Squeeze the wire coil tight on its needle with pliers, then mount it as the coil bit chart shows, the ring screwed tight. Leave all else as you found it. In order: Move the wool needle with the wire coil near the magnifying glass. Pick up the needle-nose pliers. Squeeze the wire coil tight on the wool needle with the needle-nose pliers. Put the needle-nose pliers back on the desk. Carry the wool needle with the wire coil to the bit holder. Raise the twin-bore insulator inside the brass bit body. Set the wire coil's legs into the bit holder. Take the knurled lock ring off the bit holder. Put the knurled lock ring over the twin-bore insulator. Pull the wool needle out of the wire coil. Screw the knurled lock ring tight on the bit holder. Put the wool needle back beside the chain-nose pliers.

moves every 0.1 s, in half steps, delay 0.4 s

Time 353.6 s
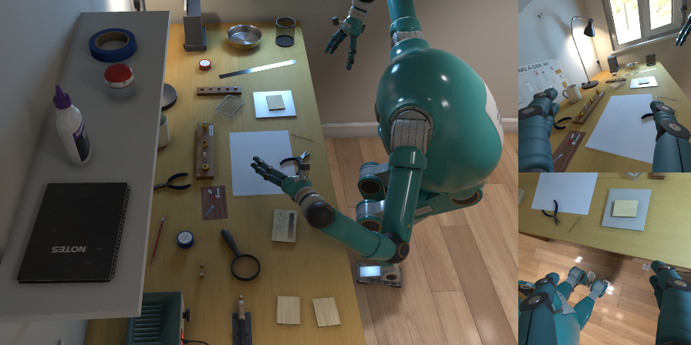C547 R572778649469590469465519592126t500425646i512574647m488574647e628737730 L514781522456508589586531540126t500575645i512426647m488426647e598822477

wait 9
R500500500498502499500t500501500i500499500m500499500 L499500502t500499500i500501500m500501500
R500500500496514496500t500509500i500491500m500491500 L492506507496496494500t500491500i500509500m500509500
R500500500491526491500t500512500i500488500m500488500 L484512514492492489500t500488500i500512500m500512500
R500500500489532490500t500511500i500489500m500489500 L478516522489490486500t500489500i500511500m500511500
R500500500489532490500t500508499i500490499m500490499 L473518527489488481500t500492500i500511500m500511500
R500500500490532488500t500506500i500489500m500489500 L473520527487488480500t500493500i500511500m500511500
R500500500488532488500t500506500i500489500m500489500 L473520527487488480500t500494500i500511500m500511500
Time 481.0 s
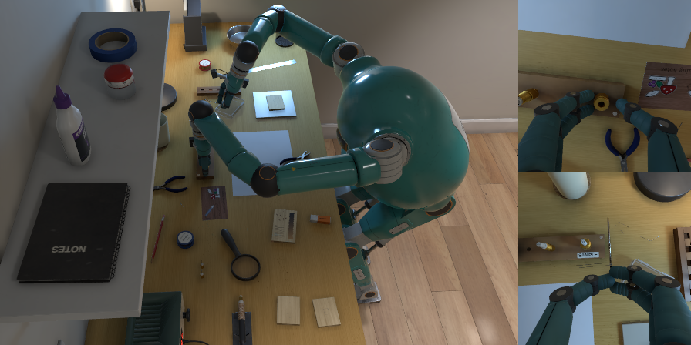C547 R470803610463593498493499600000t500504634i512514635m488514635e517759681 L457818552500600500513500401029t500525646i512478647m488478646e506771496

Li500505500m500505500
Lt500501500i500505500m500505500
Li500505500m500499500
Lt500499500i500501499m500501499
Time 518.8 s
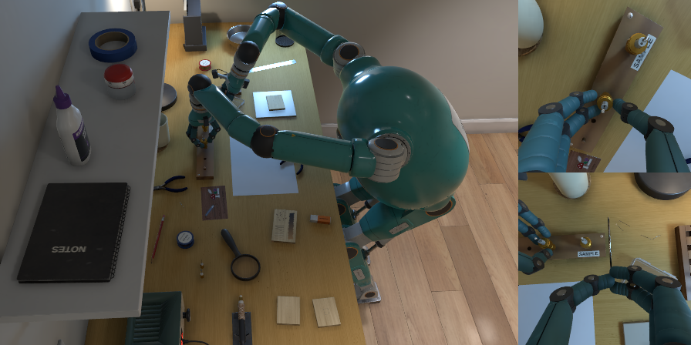C547 R471803610463593497493500600000t500504634i512515635m488514635e518756682 L455814578500600500586500552018t500520645i512481647m488488647e506761524

L501500498500388500500
L501500498500388500500t500496499
L502500496499390497500
L501500498499388497500
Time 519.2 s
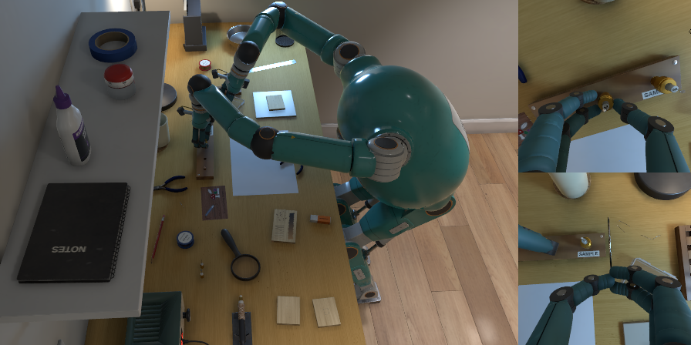C547 R471803610463593497493500600000t500504634i512515635m488514635e518756682 L455815578500600501521499598018t500519645i512481647m488488647e506762523

L500500500500390500500
L503500499500390500500
L503500499501390498500
L502500501501390498500
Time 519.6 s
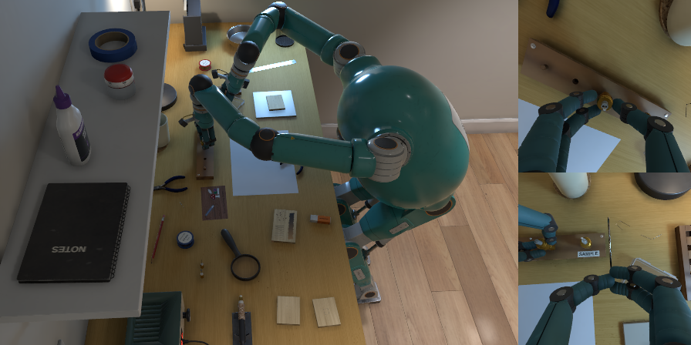C547 R471803610463593497493500600000t500504634i512515635m488514635e518756682 L456814578500600500443500582017t500518645i512481647m488488647e506762523

L502500501501388498500
L504500502501388498500
L501500503501390498500
L500500504501390498500
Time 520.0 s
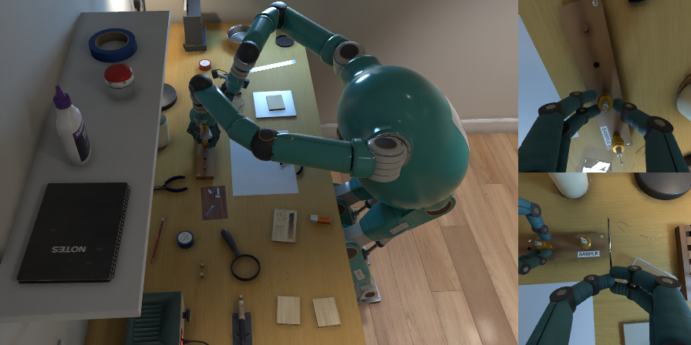C547 R471803610463593497493500600000t500504634i512515635m488514635e518756682 L456814578500600500401500515017t500519645i512481647m488488647e506763523

L501500503500390500500m500501499
L501500503500390500500
L501500503501390498500
L498500504501388498500m500501500
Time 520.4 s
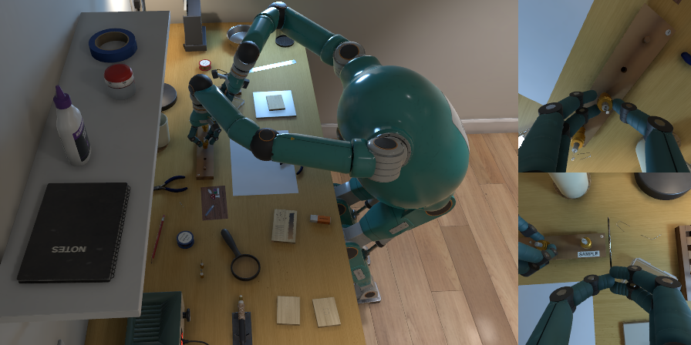C547 R471803610463593497493500600000t500504634i512515635m488514635e518756682 L456814578500600500422500437017t500518645i512481647m488488647e506763523

L498500504501402498500
L501500503500444500500
hold
Lt500498500
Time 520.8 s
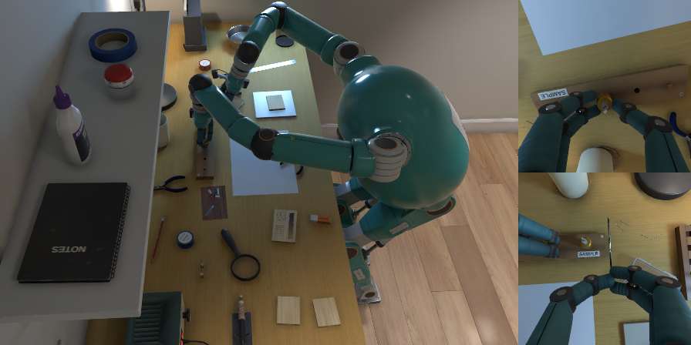C547 R471803610463593497493500600000t500504634i512515635m488514635e518756682 L455814579500600500492500400016t500518645i512481647m488488646e506763524

L500500500500500500500
Lt500501501i500505500m500499501
Lt500502501
Li500505500
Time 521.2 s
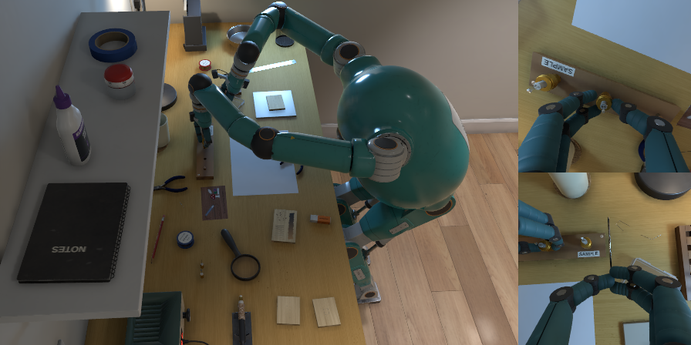C547 R471803610463593497493500600000t500504634i512515635m488514635e518756682 L455814579500600500537500407016t500518645i512481647m488488646e506763525

Lt500498499i500501499m500502499
Lt500493498i500503499m500505498
Lt500491497i500504498m500506498
L500500500500514500500t500493498m500504499
L500500500500554500500i500505498m500505498
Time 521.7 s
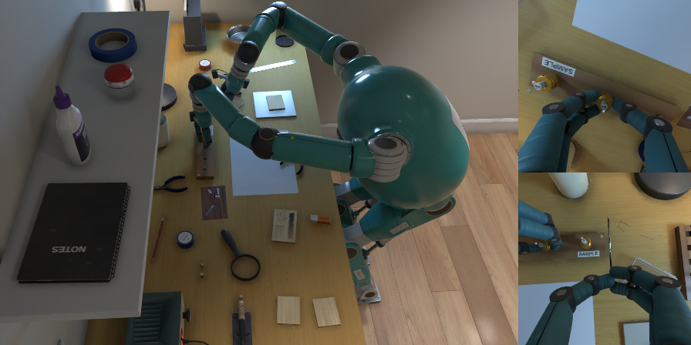C547 R471803610463593497493500600000t500504634i512515635m488514635e518756682 L455814579500600500537500407016t500519646i512485647m488487647e506763525

L502500501500590500500t500493497
L503500499500606500500
L503500499500612500500t500492497i500506498m500505498
L503500499499610502500t500492497i500507498m500506498
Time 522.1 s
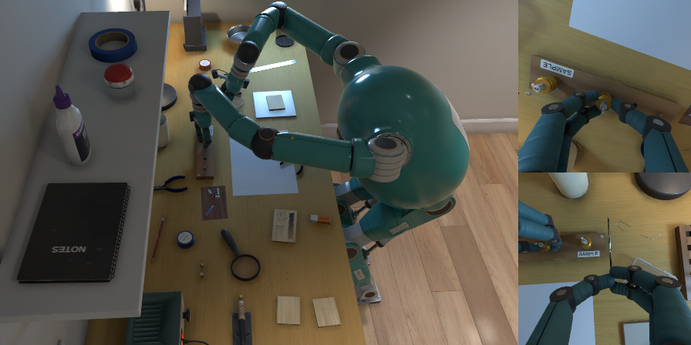C547 R471803610463593497493500600000t500504634i512515635m488514635e518756682 L455814579500600500528500404013t500517645i512485646m488489646e506763525

L503500499499610502500t500491496i500508497m500507497
L504500497500612500500
L502500496500612500500
L502500496500610500500t500491497i500507498
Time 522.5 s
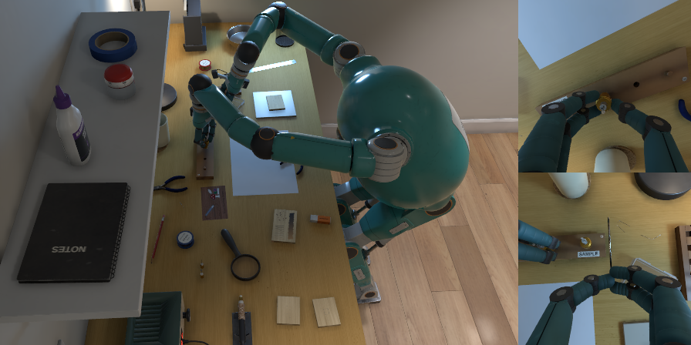C547 R471803610463593497493500600000t500504634i512515635m488514635e518756682 L455815579500600500453500412012t500516645i512485646m488490646e506763524

L500500496499610502500
L501500494497610501500
L499500493497610501500
L498500495500610500500
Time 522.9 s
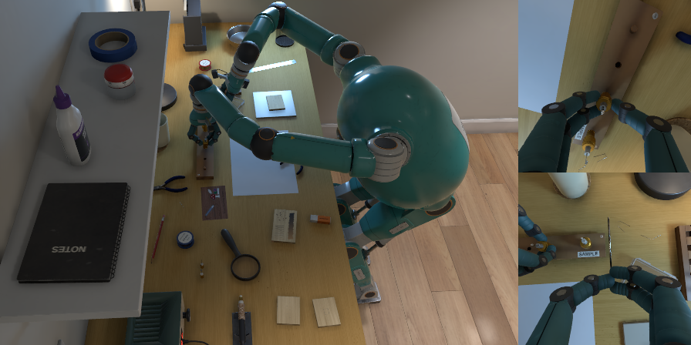C547 R471803610463593497493500600000t500504634i512515635m488514635e518756682 L456815579500600501403500475012t500516644i512486646m488490646e506762523

L497500496500612500500
L497500496499610502500
L496500496499610502500
L496500496499612502500
